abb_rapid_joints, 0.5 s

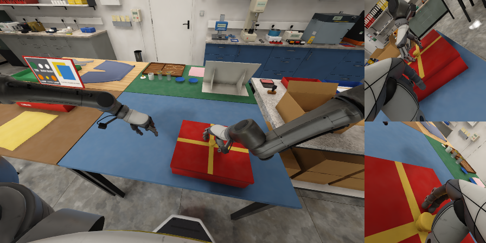R joints 98 54 -131 134 5 -42 107, 499 -85 109, 4 -1 -100, 77 64 2, 72, tips 11 5 133, 26 93 135, 7 94 135, -11 44 71. L joints 82 86 -97 129 126 -27 -61, 482 237 146, 10 -15 -98, -2 99 -15, 44, tips 12 -9 134, 17 -92 135, 7 -47 80, -11 -44 71. Torso joints 747. Base. Head 9 46. Camera 135 13 627, 69 10 -72, 15 -99 0
T_ROB_R: MoveAbsJ [98.0,54.5,-131.1,133.8,4.9,-41.9,107.4], vmax, fine, tool0;
T_ROB_R: g_MoveTo 72.4;
T_ROB_R: Set_thumb [11.2,4.9,133.5];
T_ROB_R: Set_index [25.6,93.4,135.2];
T_ROB_R: Set_middle [6.7,93.6,134.9];
T_ROB_R: Set_ring [-10.6,43.6,71.1];
T_ROB_L: MoveAbsJ [81.9,86.3,-97.4,129.4,125.9,-27.3,-60.8], vmax, fine, tool0;
T_ROB_L: g_MoveTo 43.8;
T_ROB_L: Set_thumb [11.8,-9.3,133.9];
T_ROB_L: Set_index [16.5,-91.7,135.5];
T_ROB_L: Set_middle [6.7,-46.8,80.2];
T_ROB_L: Set_ring [-10.9,-43.5,71.4];
Set_torso [747.4];
Set_base [0.0,0.0,0.0];
Set_head [8.5,45.8];

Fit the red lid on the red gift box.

T_ROB_R: MoveAbsJ [97.9,54.3,-131.0,133.9,5.1,-42.4,107.6], vmax, fine, tool0;
T_ROB_R: g_MoveTo 54.6;
T_ROB_R: Set_thumb [12.4,12.2,134.4];
T_ROB_R: Set_index [25.6,93.6,135.2];
T_ROB_R: Set_middle [6.6,93.7,134.9];
T_ROB_R: Set_ring [-10.6,43.6,71.2];
T_ROB_L: MoveAbsJ [81.8,86.3,-97.3,129.3,126.0,-27.4,-60.9], vmax, fine, tool0;
T_ROB_L: g_MoveTo 43.9;
T_ROB_L: Set_thumb [12.0,-9.5,134.4];
T_ROB_L: Set_middle [6.7,-47.2,80.2];
T_ROB_L: Set_ring [-10.9,-42.8,71.0];
